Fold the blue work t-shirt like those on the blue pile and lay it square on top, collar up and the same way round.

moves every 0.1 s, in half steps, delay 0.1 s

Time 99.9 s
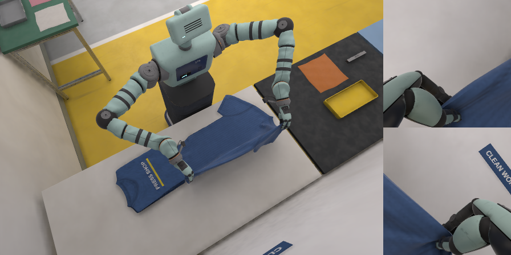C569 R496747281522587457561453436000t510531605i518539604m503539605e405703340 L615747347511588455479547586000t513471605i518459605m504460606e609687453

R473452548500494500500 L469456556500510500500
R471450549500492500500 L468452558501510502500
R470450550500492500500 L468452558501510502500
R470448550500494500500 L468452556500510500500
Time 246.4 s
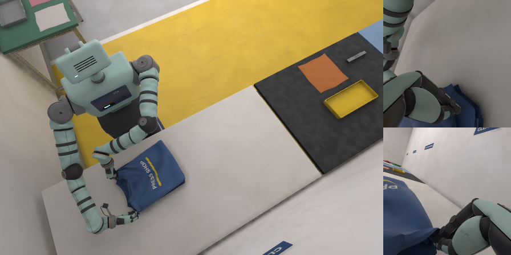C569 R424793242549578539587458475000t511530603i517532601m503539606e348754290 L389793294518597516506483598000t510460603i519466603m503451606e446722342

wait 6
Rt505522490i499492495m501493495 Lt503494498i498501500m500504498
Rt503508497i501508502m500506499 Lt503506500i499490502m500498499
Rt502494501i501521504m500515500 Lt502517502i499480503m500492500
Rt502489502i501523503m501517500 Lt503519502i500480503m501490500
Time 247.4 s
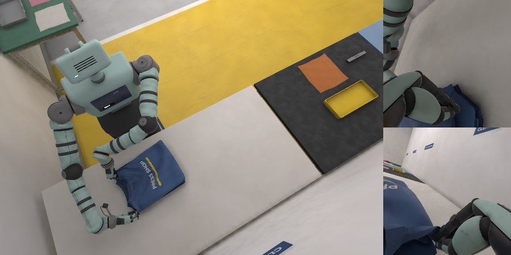C569 R424793242549578539587458475000t511531603i517537603m503543605e348754290 L389793294518597516506483598000t510462603i518462604m503450605e446722342

Rt501487502i501519502m501515500 Li500484501
Rt500493501i500510500m500508500 Li499491499m500496500
Rm500503500
hold
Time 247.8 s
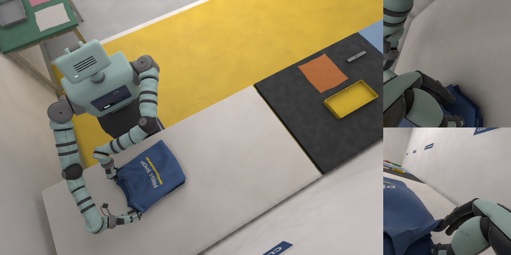C569 R424793242549578539587458475025t512520604i518558605m504558605e348754290 L389793294518597516506483598024t513479605i518444606m504441605e446722342

hold
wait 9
R501494496499500503500 L494496508498498501500
R503494489497502505500 L487496512495498504500
R505492482494502508500 L483494518492498507500
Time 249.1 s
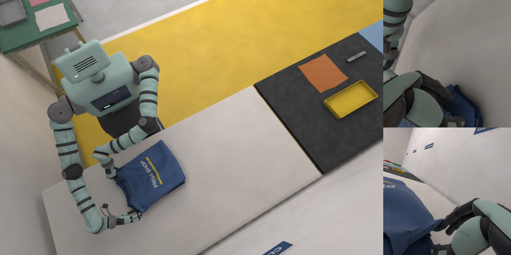C569 R424793241548578539587458475026t512520605i518559605m504559605e349753290 L388793294518597516505483598026t513480605i517442605m503441605e446722342

R505488475493500511500e568444491 L480490523490496509500
R506484479493502513500e567442493 L481488525491494511500
R506482486492504513500 L484486524489494512500
R505478488492504515500 L486480523488494510500
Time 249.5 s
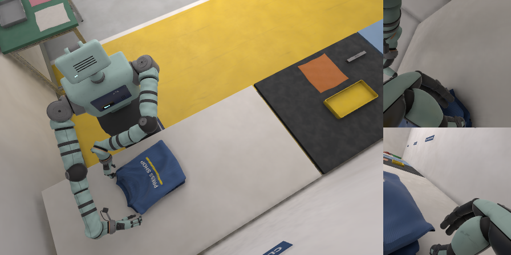C569 R425792236544582536589463475026t512520605i518559605m504559605e360744288 L384792297512599510504489599026t513480605i517442605m503441605e446722342

R505472488493506517500 L488476523489492512500
R505466490493508517500 L492470521487492512500
R506464494492506515500 L494466521488492510500
R506468500493504511500 L495470518490494509500
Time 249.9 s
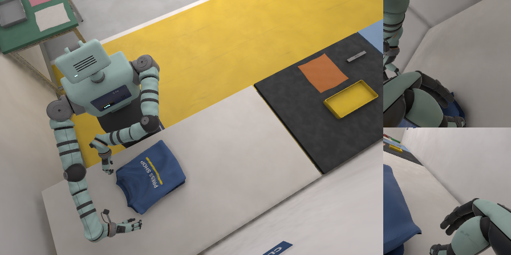C569 R426787231534589529593473473026t512520605i518559605m504559605e358741287 L381787302502600501498499600026t513480605i517442605m503441605e449720342

R505474503496504508500 L498478513494496506500
R501486504 L501488508497498503500
hold
hold
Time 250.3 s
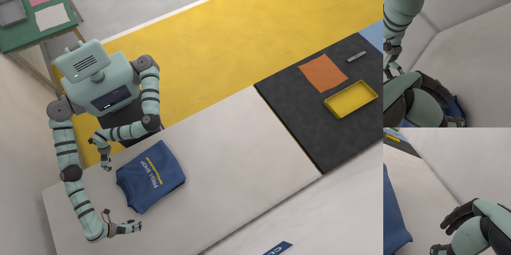C569 R427783230529592526593479471026t512520605i518559605m504559605e355740286 L380783304497600496495504600026t513480605i517442605m503441605e451718342

hold
R500490506 L499492503
R500480506498500501500e509484503 L499482503e499494504
R499466504e522464510 L501472504e501488508
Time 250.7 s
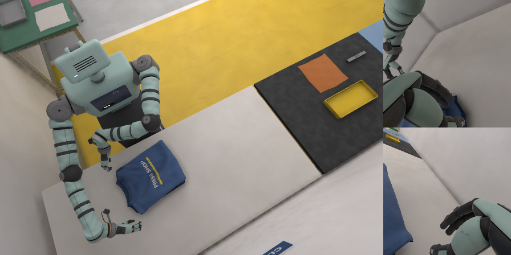C569 R427783230529592526593478471026t512520605i518559605m504559605e355741286 L380783304497600496494504600026t513480605i517442605m503441605e451718342

R500454506e532446515 L501460504e502480512
R498448507e534436514 L501450504e502474512
R499440509497500499500e520440510 L501448504e502472512
R499436511e507444508 L501452504e502472512
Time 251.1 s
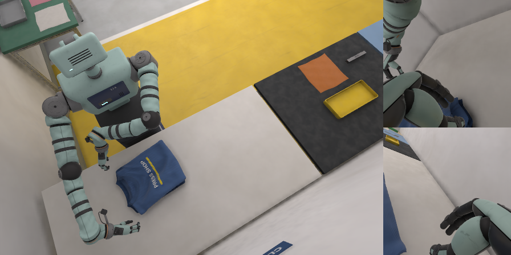C569 R427774229529592525593478471026t512520605i518559605m504559605e359731288 L380774304497600496494504600026t513480605i517442605m503441605e451713344

R497436509497500499500e502444508 L501456502e499470511
R498436507497500499500e504442507 L501458502e499470511
R498442507497500499500e506444506 L501462504e499474509
R499442509497500499500e502450506 L501462504e499474509
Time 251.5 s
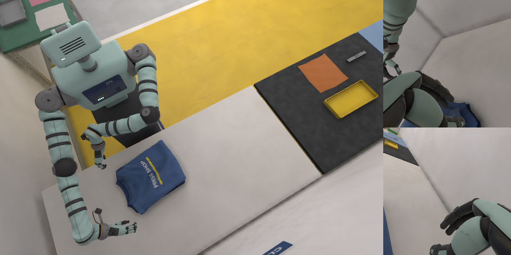C569 R427760230531592524593476472026t512520605i518559605m504559605e359719289 L380764304497600496495504600026t513480605i517442605m503441605e452705347

R499444509497500499500e504448507 L501462502e499472509
R498446507497500499500e506446506 L501460502e499472509
R499446509497500499500e504450505 L501460504e499474509
R498444507e502450506 L501458504e499474509
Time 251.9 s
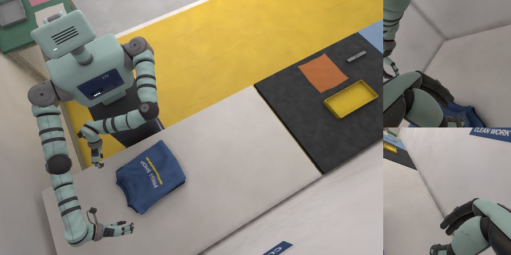C569 R427748230532592522593475472026t512520605i518559605m504559605e359708290 L380756304497600496494504600026t513480605i517442605m503441605e452699349

R498446507e504452505 L501462502e498476507
R498456507498500501500e504458505 L501468504e498482507
R499456509497500499500e504458505 L501466504e499484509
R499456509e508448506 L501464502e499484509
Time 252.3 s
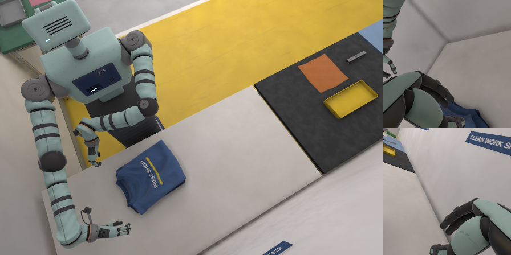C569 R426739231532592521593474472026t512520605i518559605m504559605e359698291 L380749304497600496494504600026t513480605i517442605m503441605e452694350

R499464509e519440507 L499470503e497486509
R501478508e516462503 L499484504e499502509
Le502514506
hold
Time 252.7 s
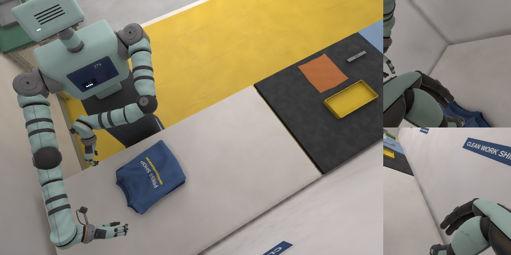C569 R426731231533592521592473473026t512520605i518559605m504559605e361688292 L380743304497600496495504600026t513480605i517442605m503441605e451691352

hold
R497492505
L501494504
R494494508499500503500t500495500i500504500m500505500 L508494506500498500500t500504500i500496500m500496500
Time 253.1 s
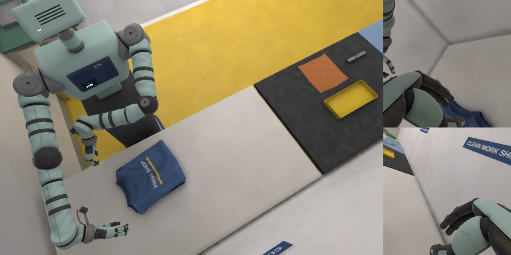C569 R426731231532592521593474473026t512520605i518559605m504559605e361689292 L380743304497600496495504600026t513480605i517442605m503441605e451693352

R484498516497502505500t500490500i500510500m500510500 L520490510500496500500t500509500i500490500m500491500
R472502524497502509500t500485500i500515500m500515500 L534488514499494503500t500514500i500485500m500486500
R462506531498502513500t500482500i500517500m500517500 L548486518499492503500t500517500i500483500m500483500
R455506535497504516500t501483500i500518500m500518500 L560484523499490503500t500519500i500482500m500482500
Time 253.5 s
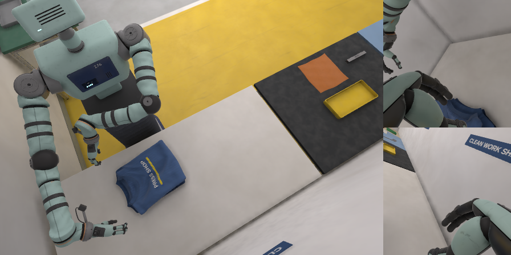C569 R423732233528594519593477472043t512512605i518568605m504568605e351697292 L384742305496600495492504600042t513488605i517433605m503433606e456692353

R452506540495504518500t500483499i500513500m500516500 L567482527499490503500t500518498i500486499m500483499
R453504542496504520500 L570482528499490503500
R453502544496504520500i500504499 L572486530499488503500i500494499
R455500544495504518500 L570488530501488502500
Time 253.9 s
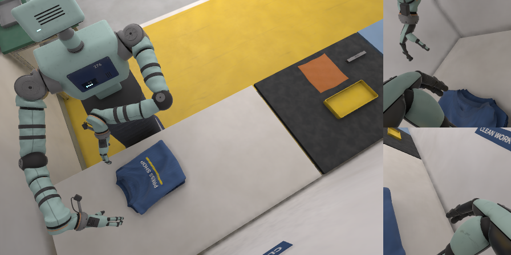C569 R412734240516598515595490469080t513491604i518586605m503588606e334704292 L398739310494600494484505599080t513508604i517414605m503413605e469691358

R457498543497504516500t500499500 L568488531503490501500
R457496543497504511500 L568490531503490501500
R458494545495506506500 L568490531504490499500
R458492547495506504500 L565490534505492496500
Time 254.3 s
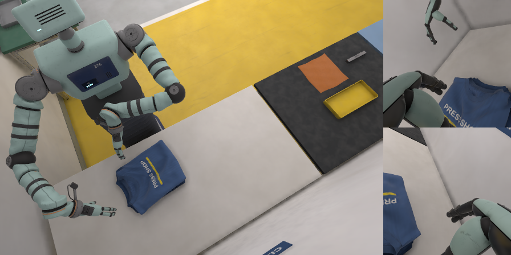C569 R402735250504599511594500466080t512489603i518588605m503589606e320704294 L414737316493600494476504597080t513511603i517410604m503411605e482690366

R460490546495506504500 L564492536507492496500e546476538
R460490546494506502500 L567492538508492498500
R463490548496506501500 L567492538508492498500
R465488549497506503500 L565494538505492496500
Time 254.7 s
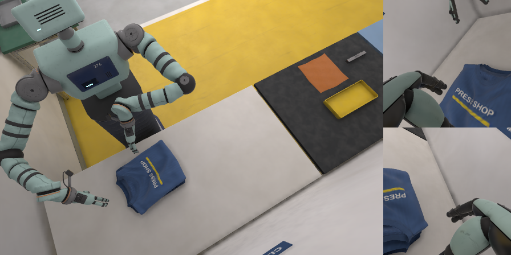C569 R393734259503600506592500461080t512490603i518588605m503589606e306703299 L428736323495600498470501595080t513511603i517410604m503411605e493686375

R465486549495506504500 L563494541505492496500
R467484548494506502500 L561494541508492498500
R471484547496504501500 L557496541508494498500
R475486541497504503500 L551496534506494498500
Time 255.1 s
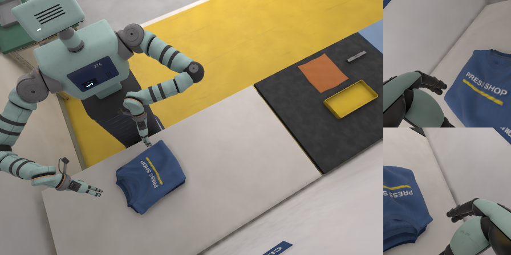C569 R385732270501600502590500457080t512490603i518588605m503589606e295699303 L443735331497600502465497593080t513511603i517410604m503411605e502682387

R483486533 L540496527504494499500
R490490522498502501500 L525498519
R495494510 L511498509
hold
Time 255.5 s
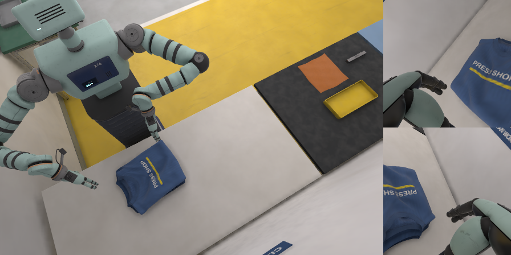C569 R381730277500600499589499454080t512490603i518588605m503589606e290696306 L452735337497600505461495592080t513511603i517410604m503411605e507680396

hold
hold
hold
hold
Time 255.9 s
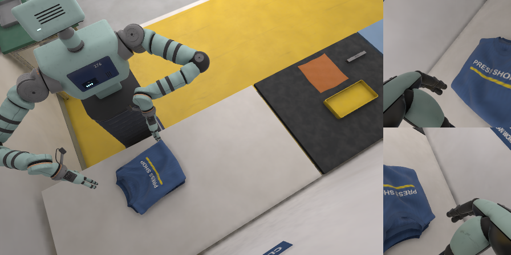C569 R381730277500600499589500454080t512490603i518588605m503589606e290695306 L452735337498600505461495592080t513511603i517410604m503411605e507680396

R501496502
hold
hold
R501498502
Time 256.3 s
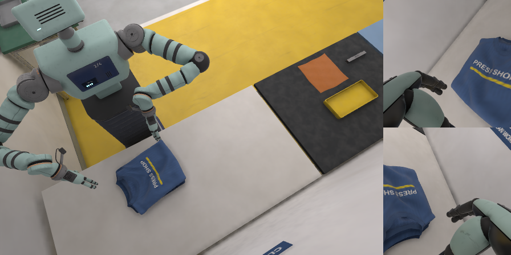C569 R381730277500600499589500454080t512490603i518588605m503589606e290695306 L452735337498600505461495592080t513511603i517410604m503411605e507680396

hold
hold
hold
hold
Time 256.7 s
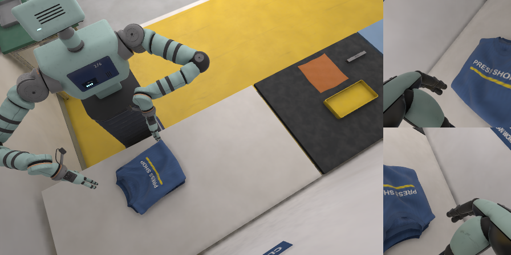C569 R381730277500600500589500454080t512490603i518588605m503589606e290695306 L452735337498600505461495592080t513511603i517410604m503411605e507680396

done
